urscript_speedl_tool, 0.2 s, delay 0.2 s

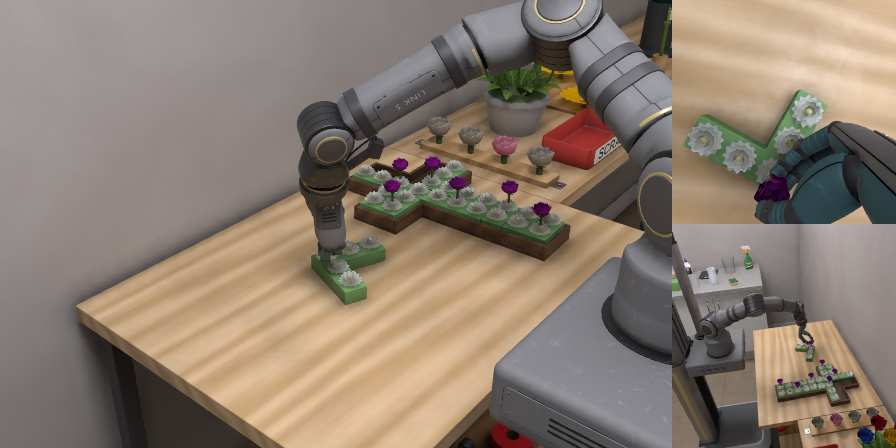R -20 579 988, -14 60 79, 10 80 -59, 19, tips 13 23 105, 18 55 106, 3 54 106. Base. Camera 647, -1 49 87, 100 1 0

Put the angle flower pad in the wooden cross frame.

speedl(in_tool([0.000, -0.022, -0.017, 0.00, 0.00, 0.00]), a=5)
rq_move(247)
set_thumb([0.005, 0.022, -0.003])
set_index([-0.002, -0.010, -0.003])
set_middle([0.000, 0.006, -0.001])
set_base([0.000, 0.000, 0.00])
